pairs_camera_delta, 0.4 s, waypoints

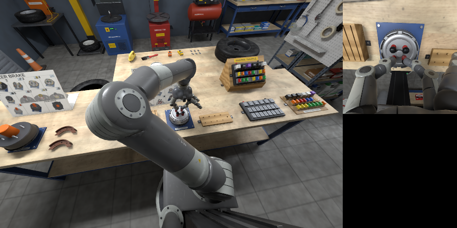R 59 -47 763, -1 58 82, 99 -12 9, 18, tips 0 -22 175, 30 124 158, 0 19 178, -30 123 158. Camera 745, 0 -58 -82

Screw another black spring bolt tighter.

position x=+14 y=+8 z=-7 rotation rx=+0.3 ry=-30.4 rz=-43.5 grip=+1 thumb thumb_x=+0 thumb_y=+0 thumb_z=+0 index index_x=+0 index_y=+1 index_z=-1 middle middle_x=+0 middle_y=+0 middle_z=+0 ring ring_x=+0 ring_y=+2 ring_z=-1
